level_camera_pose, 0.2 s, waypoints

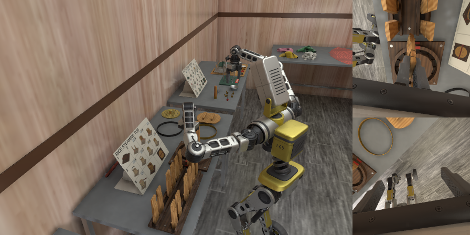R 381 715 1773, 0 100 0, 77 0 64, 110. L 37 882 1281, 0 100 -1, -84 0 54, 8. Base. Camera 1117, -2 50 87, 100 4 0
R595679693500600500577500564110 L509720570500600499416500554008 B500500500

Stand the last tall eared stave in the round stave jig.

L510721580500600500476500597000 B499500500
